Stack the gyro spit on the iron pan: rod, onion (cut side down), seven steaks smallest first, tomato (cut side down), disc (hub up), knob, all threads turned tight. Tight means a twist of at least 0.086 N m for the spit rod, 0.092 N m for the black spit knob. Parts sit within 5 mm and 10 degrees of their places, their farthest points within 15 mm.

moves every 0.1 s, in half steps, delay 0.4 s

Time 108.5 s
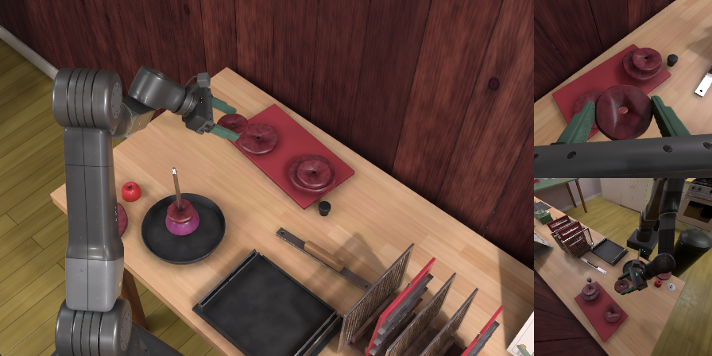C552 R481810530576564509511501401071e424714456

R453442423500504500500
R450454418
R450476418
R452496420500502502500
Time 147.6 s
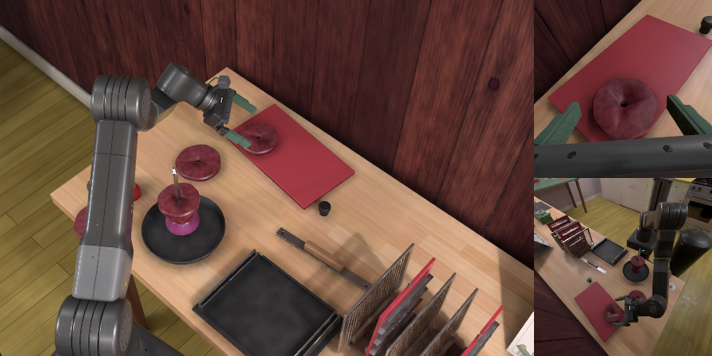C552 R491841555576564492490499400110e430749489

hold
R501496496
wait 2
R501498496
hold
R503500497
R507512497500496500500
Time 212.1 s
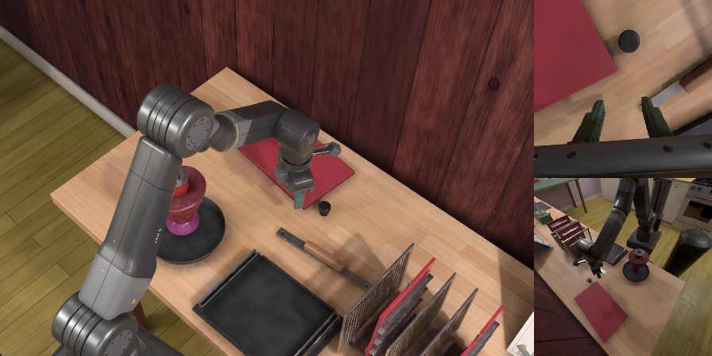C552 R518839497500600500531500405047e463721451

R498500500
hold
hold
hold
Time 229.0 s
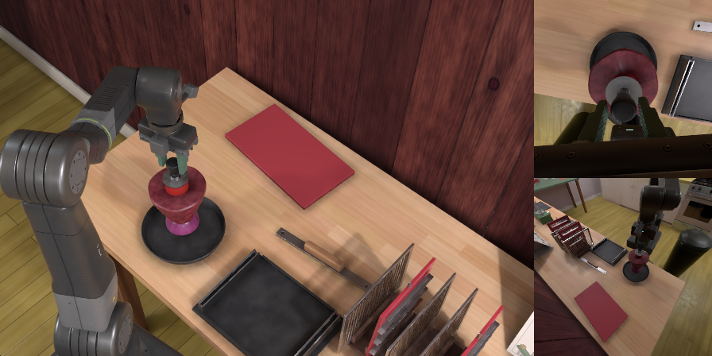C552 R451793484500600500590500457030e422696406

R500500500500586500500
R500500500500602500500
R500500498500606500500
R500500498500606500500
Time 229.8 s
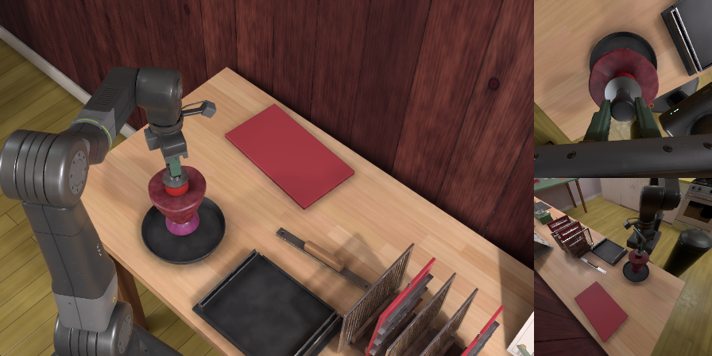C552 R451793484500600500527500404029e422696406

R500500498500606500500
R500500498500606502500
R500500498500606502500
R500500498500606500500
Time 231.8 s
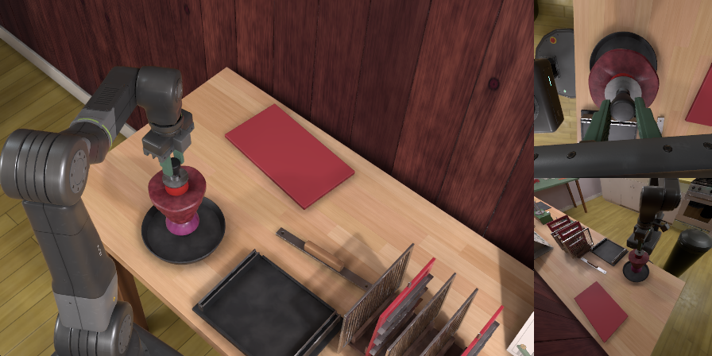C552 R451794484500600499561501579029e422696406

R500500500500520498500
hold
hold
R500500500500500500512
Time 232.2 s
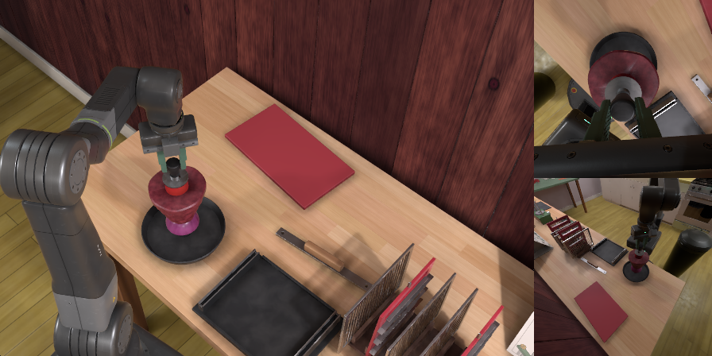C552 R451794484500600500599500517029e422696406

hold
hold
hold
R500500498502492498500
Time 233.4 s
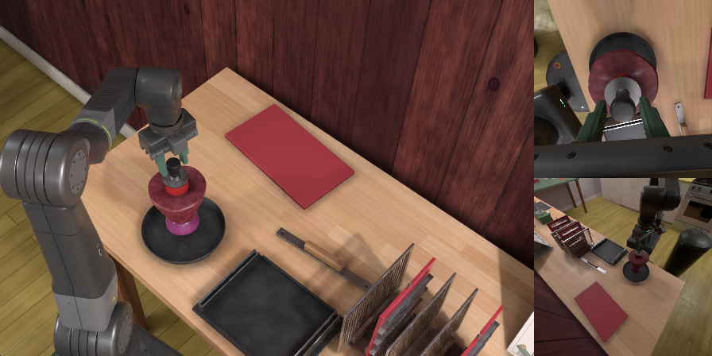C552 R451794485500600500571500570041e422696406

R500498498500392500500
R500500500500392500500
R500500500500394500500
R500500500500394500500
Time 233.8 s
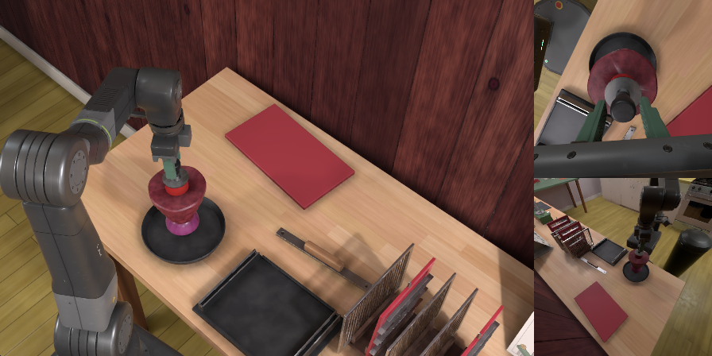C552 R451794484500600500498500600041e422696406

R500498498500394498500
R500498498500394498500
R500500498500394500500
R500500500500394500500
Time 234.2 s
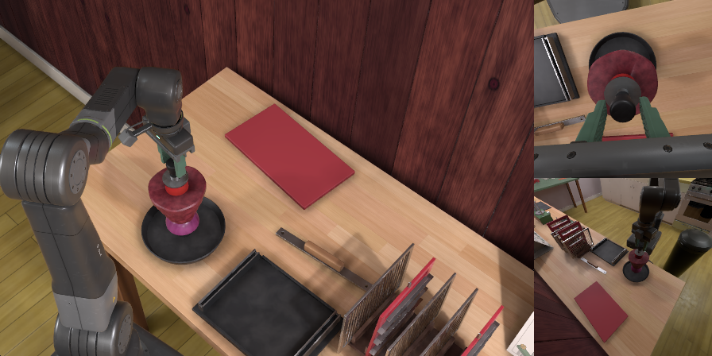C552 R451794485500600500426500567041e422696406

R500500500500394500500
R500500498500394500500
R500500498500394500500
R500498498500394498500
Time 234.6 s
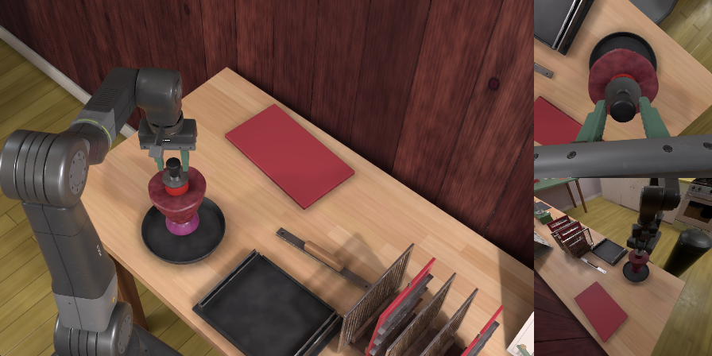C552 R451794484500600500400500492041e422696406

R500498500500394498500
R500500500500394500500
R500500500500394500500
R500500498500394500500
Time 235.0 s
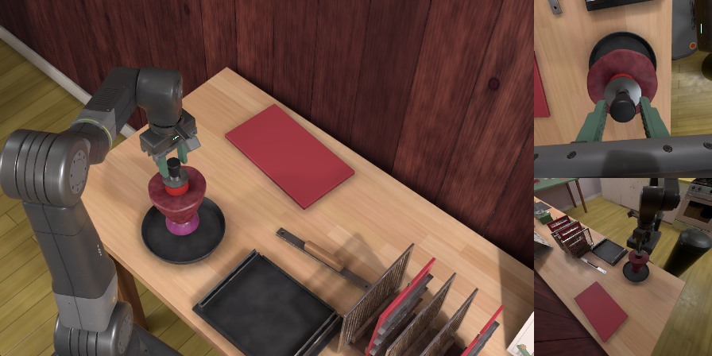C552 R451794484500600500437500422041e422696406

R498498498500394500500
R500500498500394500500
R500500500500392500500
R500500500500400500500
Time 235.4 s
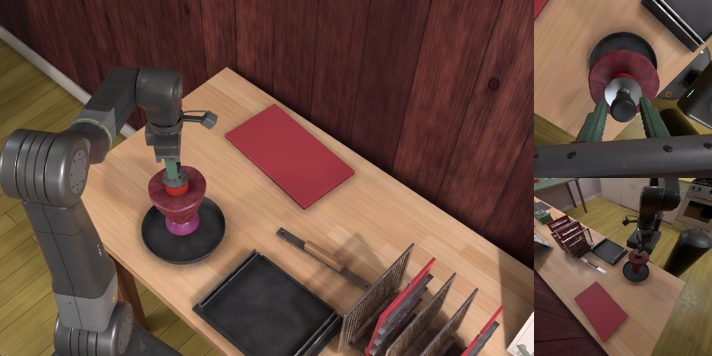C552 R451794485500600500513500401041e422696406

R500498500502440500500
R500498498502480500500
hold
R500500498500500500460
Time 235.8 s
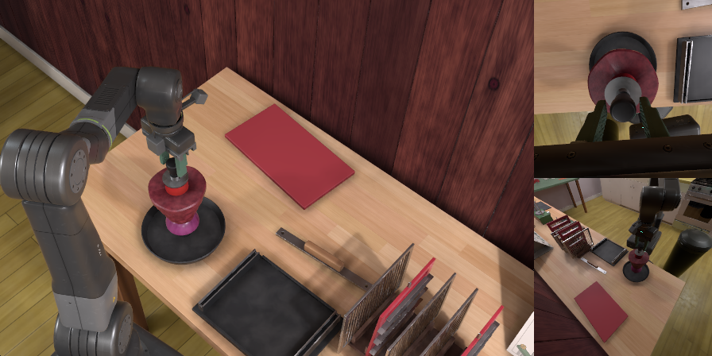C552 R451794485500600500581500441041e422696406

hold
hold
hold
R500500500500508500500
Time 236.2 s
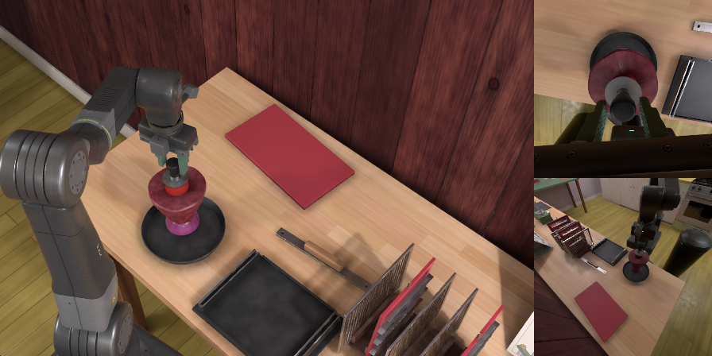C552 R451794484500600500590500457041e422696406

R500500500500546500500
R500500500500586500500
R500500500500602500500
R500500498500604500500
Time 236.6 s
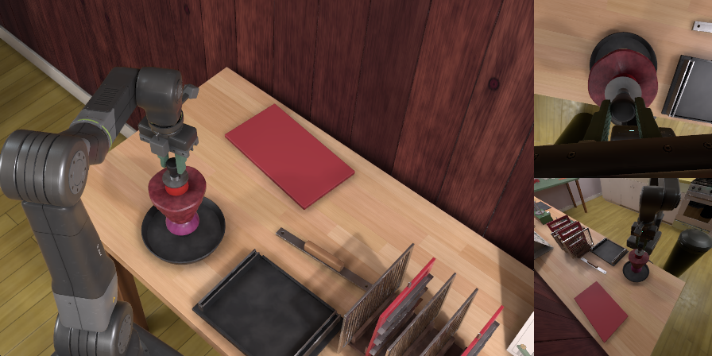C552 R451794484500600500590500456029e422696406

R500500498500606500500
R500500500500608500500
R500500500500606500500
R500500498500606500500
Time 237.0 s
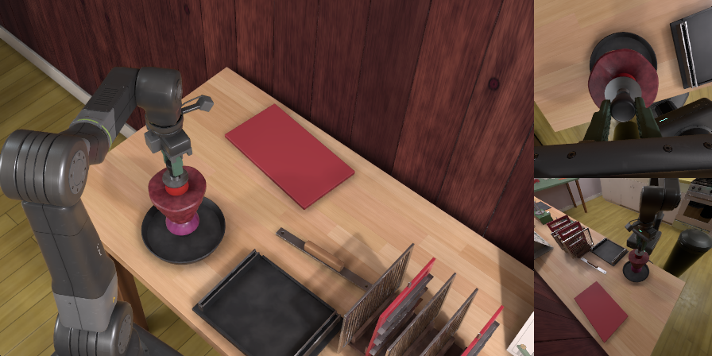C552 R451794485500600500546500411029e422696406

R500500498500606502500
R500500498500606502500
R500500498500606500500
R500500498500606500500
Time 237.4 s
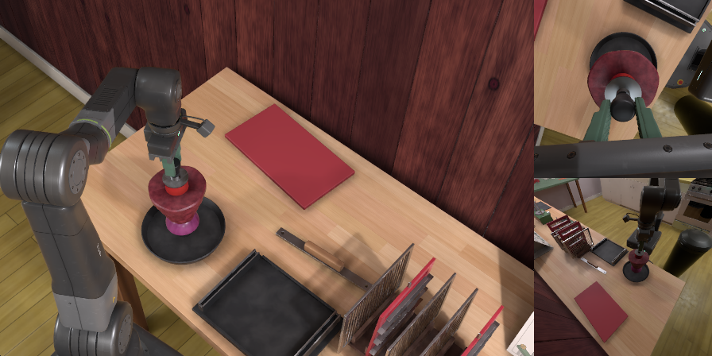C552 R451794485500600500467500406029e422696406

R500500498500606502500
R500500498502606502500
R498500498502608500500
R498500500500608500500
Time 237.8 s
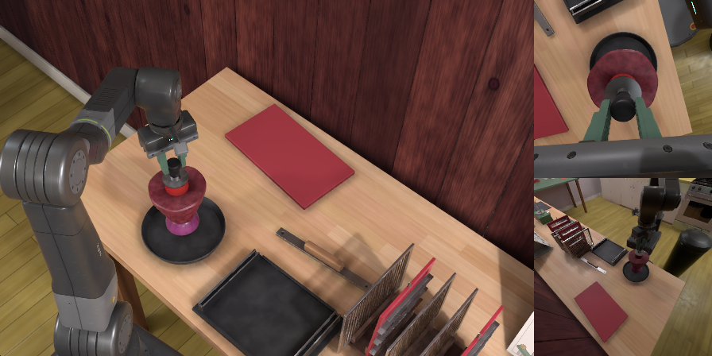C552 R451794485501600500409501459029e422696406

R500500498502606502500
R500500498502606500500
R498500500500606500500
R500500498502606500500
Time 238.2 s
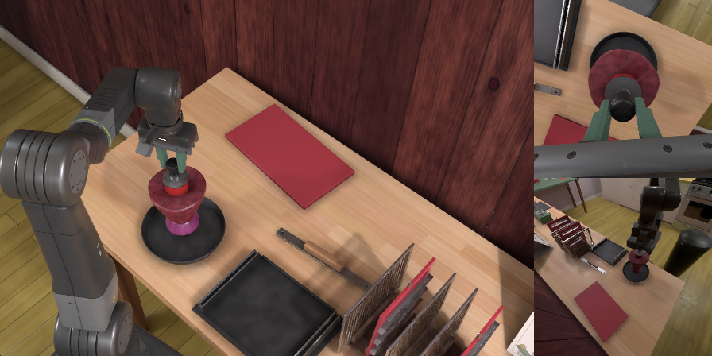C552 R451794485501600500408501539029e422696406

R500500498502606500500
R498500500502606500500
R498500500502606500500
R500500500502606500500
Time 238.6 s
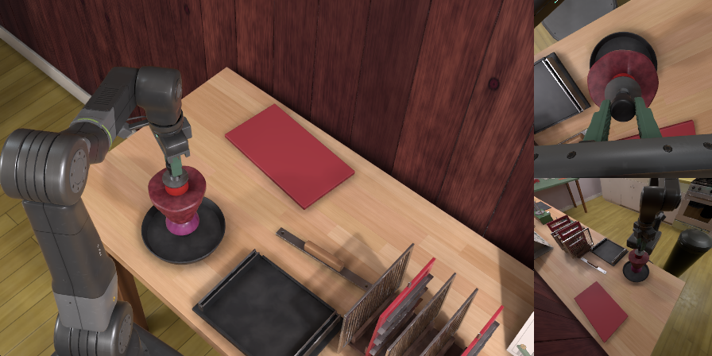C552 R451794485500600499465501593029e422696406

R500500500502606500500
R500500500500606500500
R500500500500606500500
R500500500500600498500
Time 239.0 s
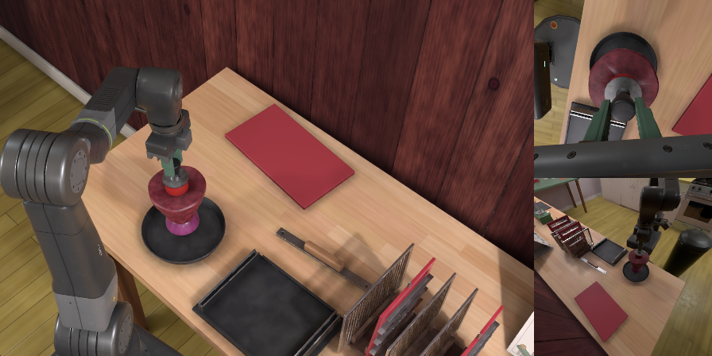C552 R451794484500600500544500590029e422696406

R500500500500562498500
hold
hold
R500500500500500500500
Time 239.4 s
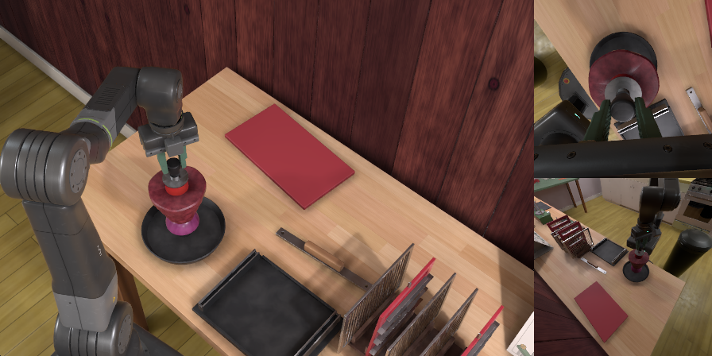C552 R451794484500600500595500531029e422696406

hold
hold
R500500500500500498511
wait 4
R500500498
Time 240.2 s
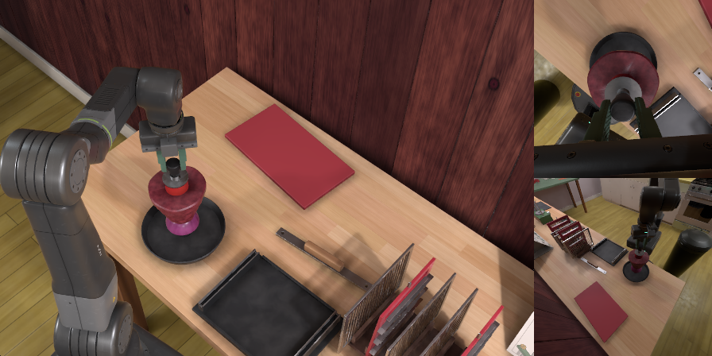C552 R451794484500600500599500513029e422696406

R500500498500492500500
R500500498500454500500
R500500498500416500500
R498500498500398500500
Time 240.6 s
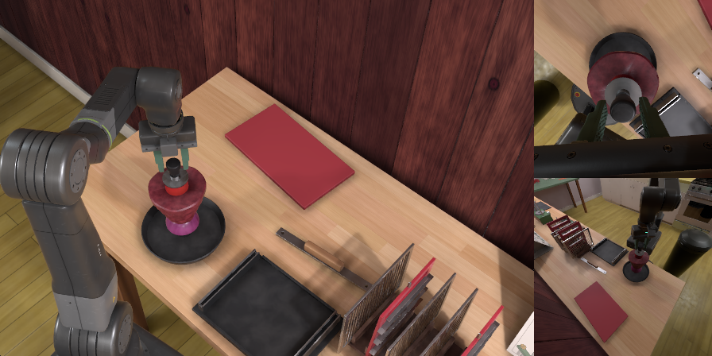C552 R451794485500600500599500513040e422696406

R500500498500394500500
R500498500500394500500
R500498500500394500500
R500500498500394500500
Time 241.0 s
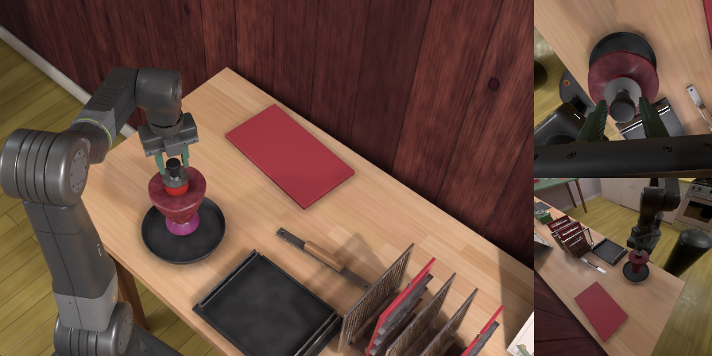C552 R451794485500600500589500545040e422696406

R500500498500394500500
R500500498500394500500
R500500500500394500500
R500500500500394500500
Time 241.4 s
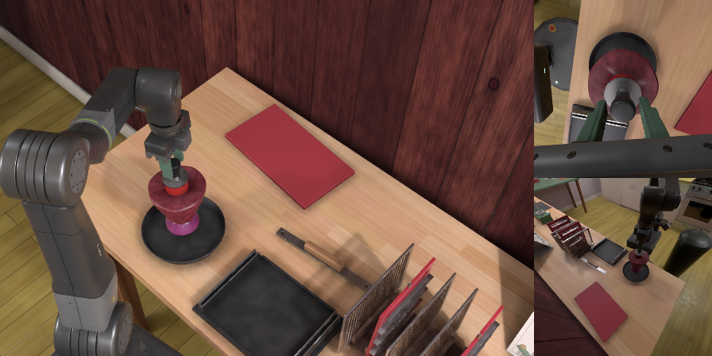C552 R451794485500600500528500596040e422696406

R500498498500392500500
R500498498500392500500
R500500498500394500500
R500500500500394498500
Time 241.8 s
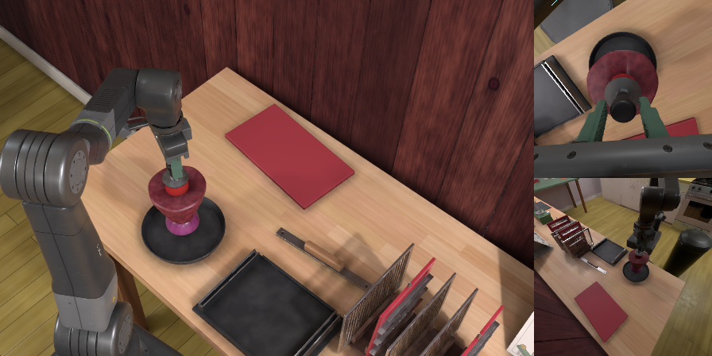C552 R451794484500600500450500587040e422696406

R500500500500394498500
R498500498500394500500
R500500498498394500500
R500498498500394500500
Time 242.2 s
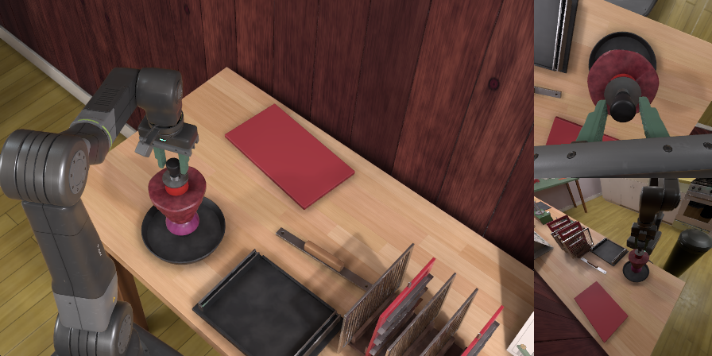C552 R451794484500600500403500522040e422696406

R500498500500394500500
R500500500500394498500
R500500500500394500500
R500500498500394500500
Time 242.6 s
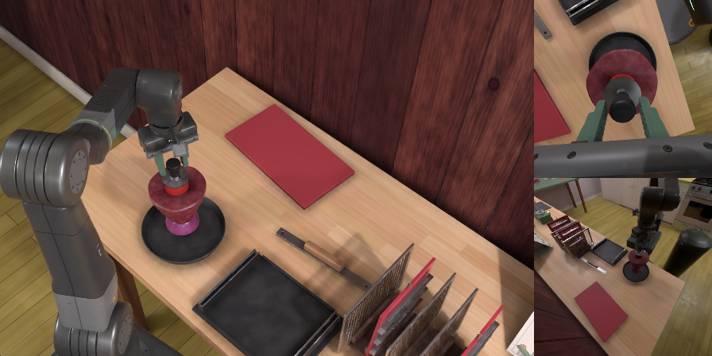C552 R451794484500600500417500445040e422696406

R500500498500394500500
R500498498500394500500
R500498500500394500500
R500500500500394500500
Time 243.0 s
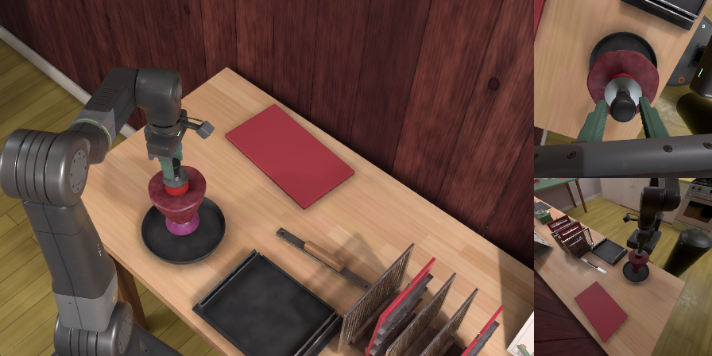C552 R451794485500600500483500401040e422696406

R500500498500400500500
R500500498502438500500
hold
R500498498500498500500
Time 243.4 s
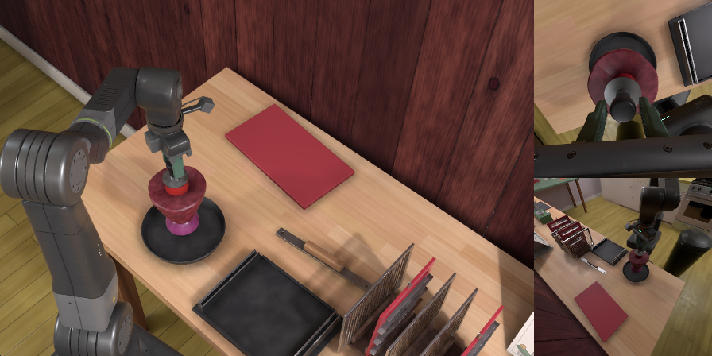C552 R451794485500600500560500420040e422696406

R500498500500500500497
hold
hold
R500500498500500500497
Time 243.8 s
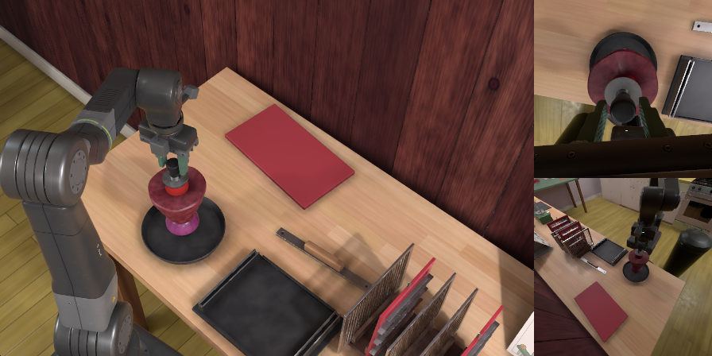C552 R451794484500600500590500456040e422696406

hold
R500500498500500500497
hold
R500500500500500500497
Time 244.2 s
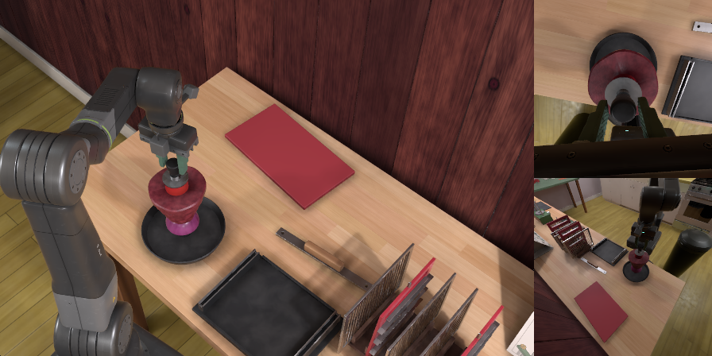C552 R451794485500600500590500457037e422696406

hold
hold
R500500498500508500500
R500500498500546500500
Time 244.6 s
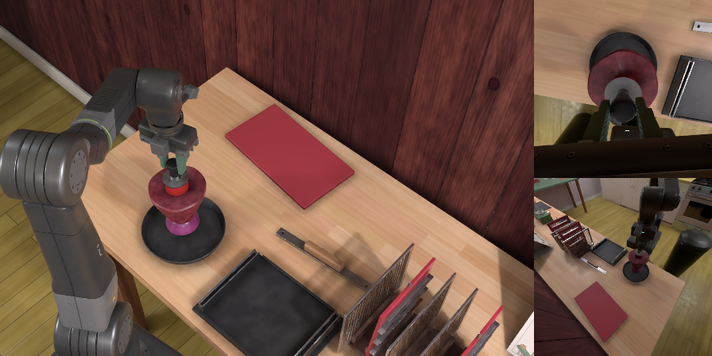C552 R451794484500600500590500457031e422696406

R500500498500586500500
R500500500500602500500
R500500500500606500500
R500500498500606500500
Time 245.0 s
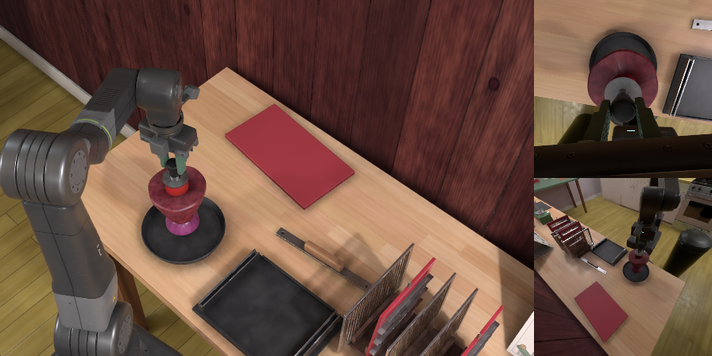C552 R451794484500600500587500450030e422696406

R500500498500606500500
R500500500500606500500
R500500500500606500500
R500500498500606500500
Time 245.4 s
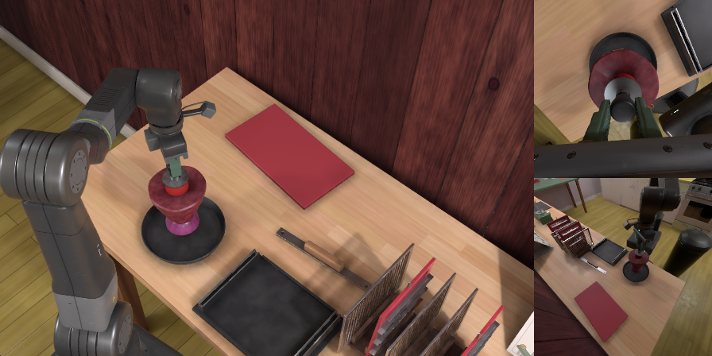C552 R451794485500600500527500404030e422696406

R500500498500606500500
R500500500502606500500
R500500500502606500500
R500500498500606500500
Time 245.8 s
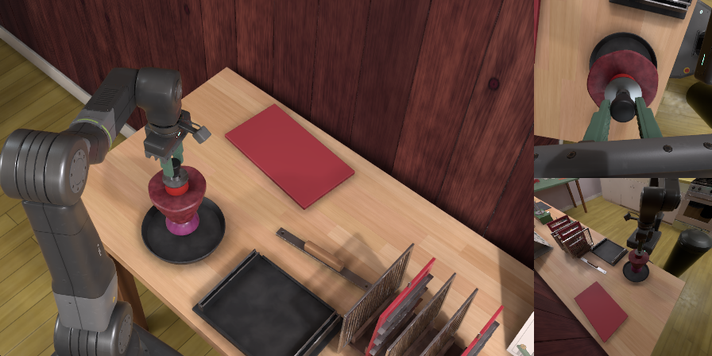C552 R451794485500600500449500414030e422696406

R500500498500608500500
R500500500500608500500
R500500498500606500500
R500500498500606500500
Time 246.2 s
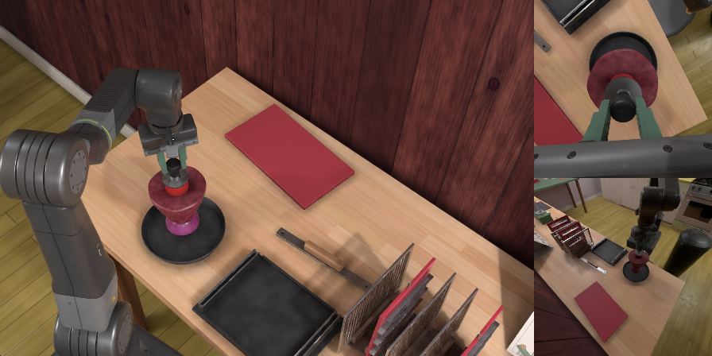C552 R451794484500600500402500478030e422696406

R500500498502606500500
R500500500502606500500
R500500500500606502500
R500500500500606502500
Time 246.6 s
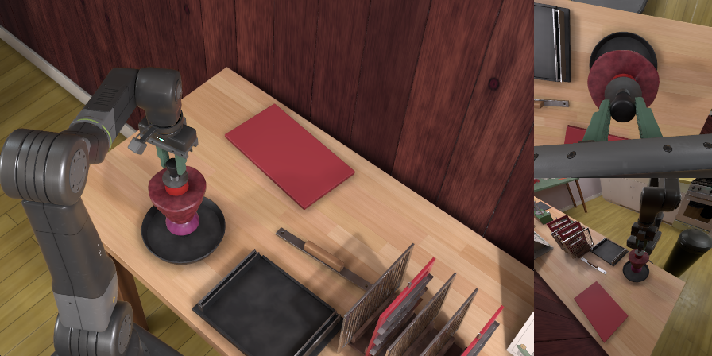C552 R451794484500600500417500556030e422696406

R500500498502606500500
R498500498502606500500
R500500500500606500500
R500500500500606500500
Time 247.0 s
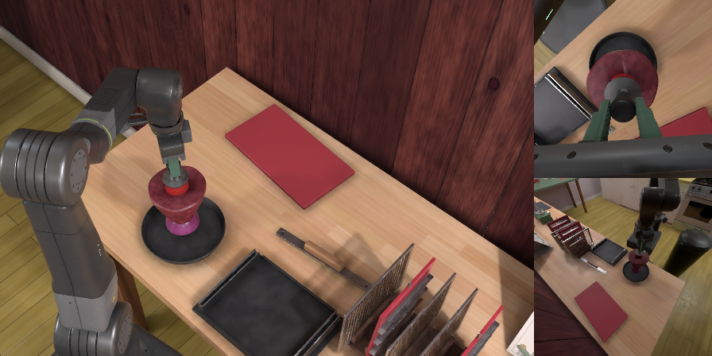C552 R451794485500600500484500599030e422696406

R500500498500608500500
R500500498500608500500
R500500498500602500500
R500500500502564500508
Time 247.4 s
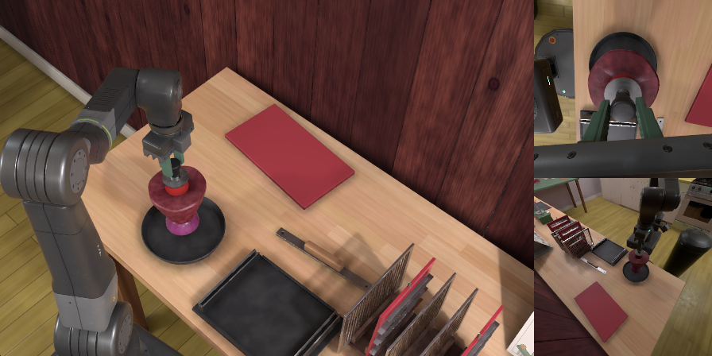C552 R451794485500600500560500580031e422696406

R500500500502524500500
R500500498500506500500
R500500498500502500508
hold
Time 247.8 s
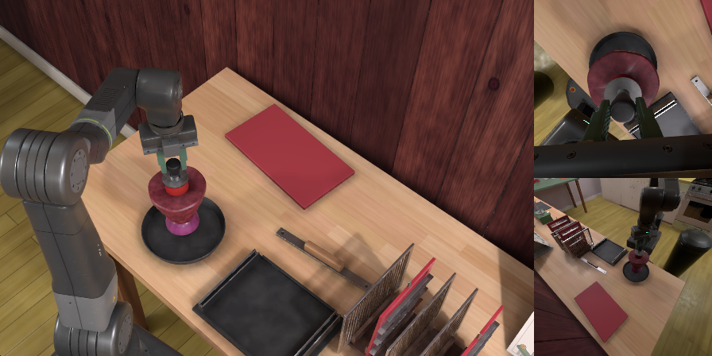C552 R451794484500600500598500518031e422696406

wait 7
R500500498500500500511
hold
hold
hold
hold
hold
R500500500500478500500
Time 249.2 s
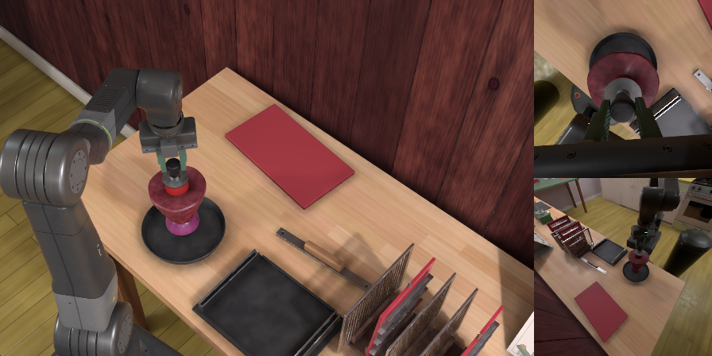C552 R451794485500600501599500514030e422696406

R500500500500440500500
R500498500500412500500
R500498498500404500500
R498500498500402498500
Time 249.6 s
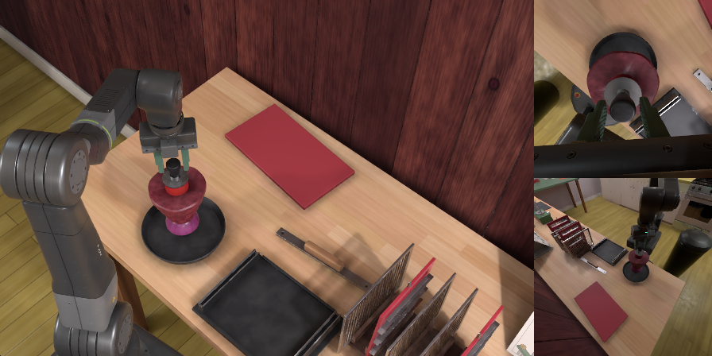C552 R451794484500600500599500514041e422696406

R498500498500402498500
R500500500500404500500
R502500500500404500500
R500500498500402500500
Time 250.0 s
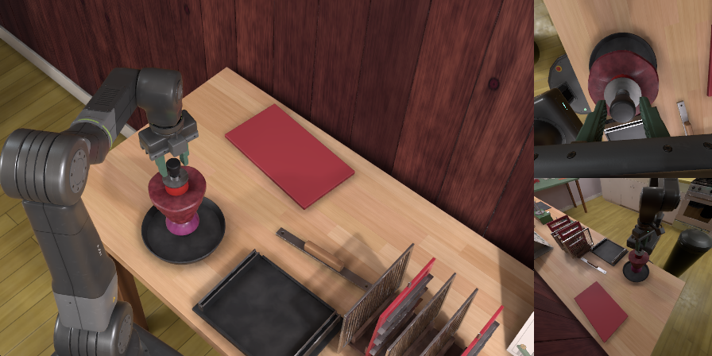C552 R451794485500600500575500566041e422696406

R500498498500402500500
R500498500500402500500
R500500500500402500500
R500500498500404500500
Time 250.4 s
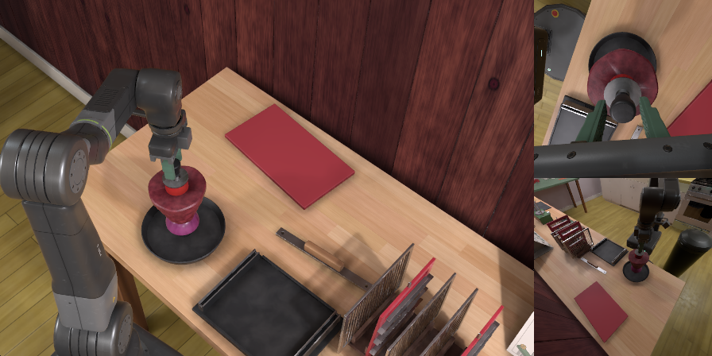C552 R451794485500600500511500599041e422696406

R500500498500404500500
R500500498500402498500
R500500500500402498500
R498498500500426500500
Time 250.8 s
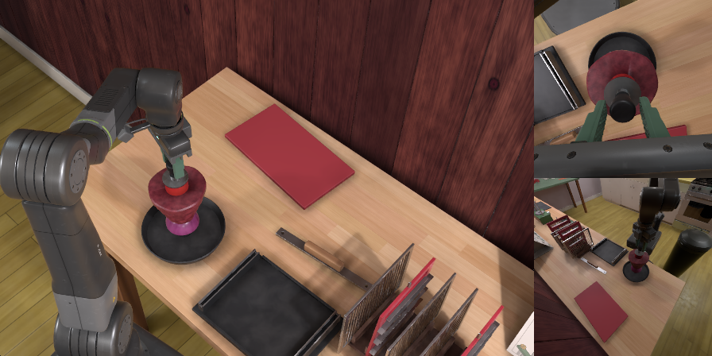C552 R451794485500600500440499580041e422696406

R500498500500466500500
hold
R500500498
R500500498500500500497
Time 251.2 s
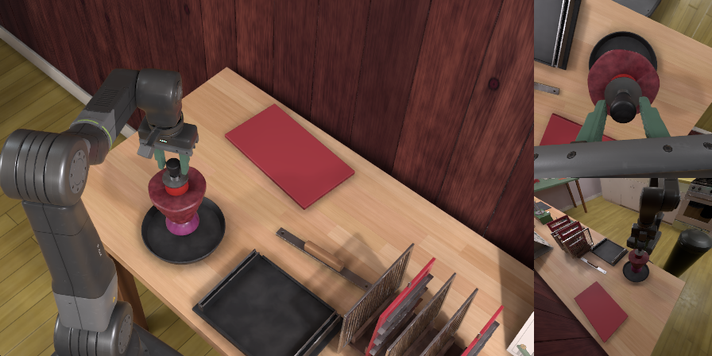C552 R451794484500600500402500518041e422696406

hold
hold
R500500498500500500497
hold
R500500500500500500497
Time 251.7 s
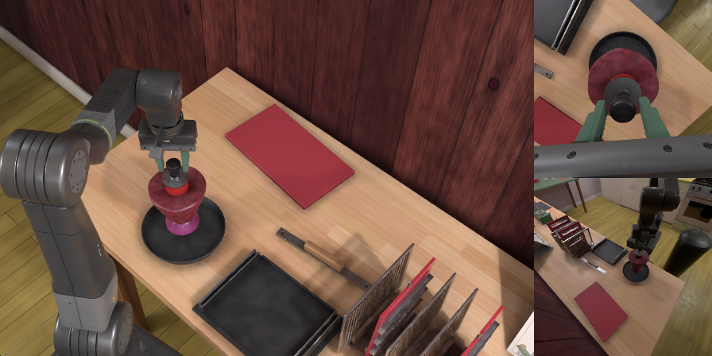C552 R451794485500600500400500502041e422696406

hold
R498498500500500500497
R498498498
hold
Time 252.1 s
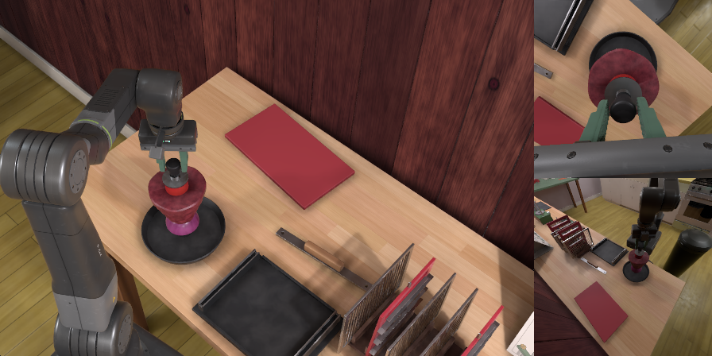C552 R451794484500600500400500502035e422696406

R500498498500522500500
R500498498500562500500
R500498498500588500500
R500500498500596500500
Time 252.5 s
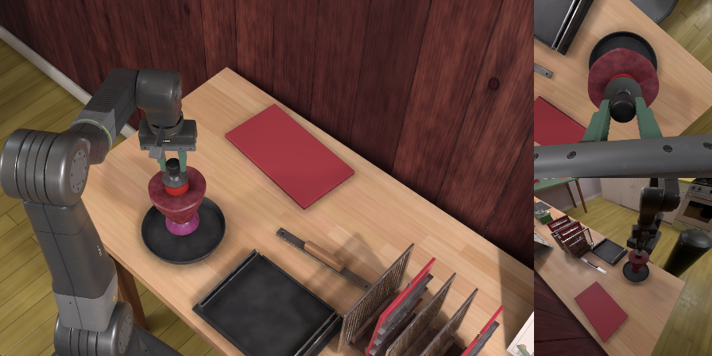C552 R451795485500600500400500502030e422696406

R500500500500598502500
R500500500500598502500
R500500498500598500500
R498500498500598500500
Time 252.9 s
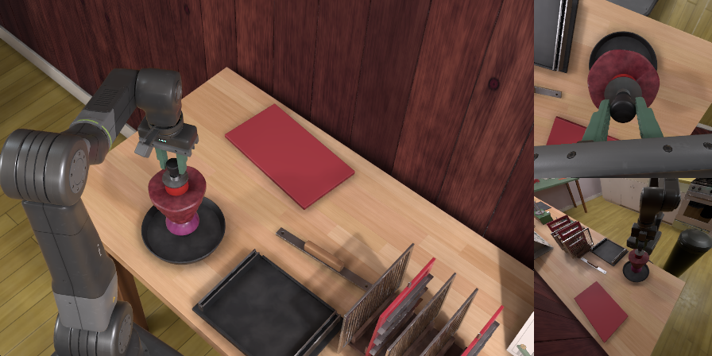C552 R451794484500600500409500540031e422696406

R498500498500598500500
R500500500500600500500
R500500500500600500500
R500500498500598500500
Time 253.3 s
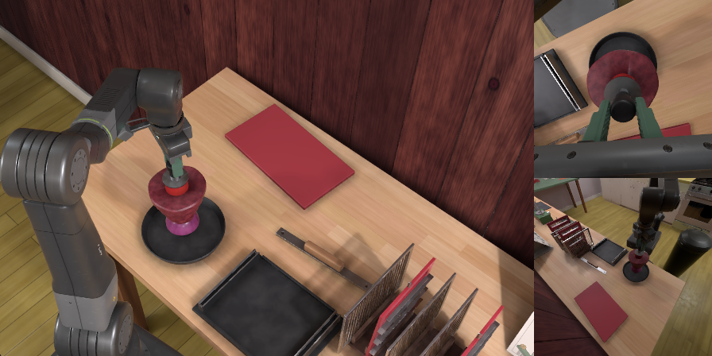C552 R451794485500600500459500591031e422696406

R500500498502598500500
R500500498502598500500
R500500498500576500500
R500500498500538500500
